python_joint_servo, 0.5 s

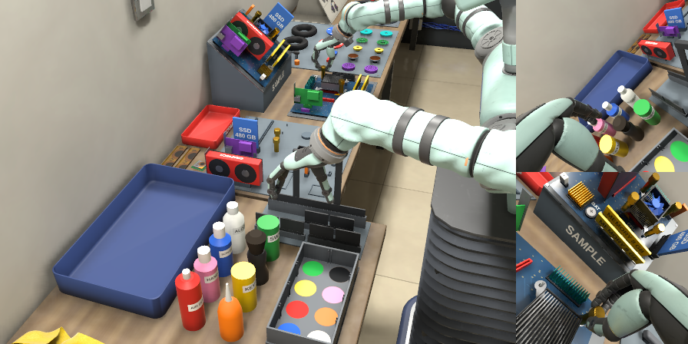R joints 67 89 -60 87 94 -54 41, 602 -462 63, -1 0 -100, 100 -8 -1, 10, tips 12 28 104, 20 50 104, 5 51 105. L joints 70 128 -47 123 -90 66 -172, 424 407 234, -6 0 -100, -100 -1 6, 81, tips 13 10 103, 18 -89 104, 3 -90 105. Torso joints 159. Base. Camera 216 1151 841, 30 -76 -58, -94 -34 -4
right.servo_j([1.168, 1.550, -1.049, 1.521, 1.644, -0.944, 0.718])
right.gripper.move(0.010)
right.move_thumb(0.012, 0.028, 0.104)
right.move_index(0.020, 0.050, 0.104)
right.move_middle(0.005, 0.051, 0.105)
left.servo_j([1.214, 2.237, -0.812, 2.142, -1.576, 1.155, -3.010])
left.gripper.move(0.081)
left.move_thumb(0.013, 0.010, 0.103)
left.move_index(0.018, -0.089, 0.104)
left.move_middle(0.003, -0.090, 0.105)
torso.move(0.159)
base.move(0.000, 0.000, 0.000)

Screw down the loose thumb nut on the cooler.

right.servo_j([1.380, 1.337, -1.185, 1.471, 1.544, -1.800, 2.244])
right.gripper.move(0.000)
right.move_thumb(0.015, 0.041, 0.100)
right.move_index(0.019, 0.044, 0.102)
right.move_middle(0.004, 0.043, 0.101)
left.servo_j([1.214, 2.237, -0.811, 2.142, -1.577, 1.156, -3.010])
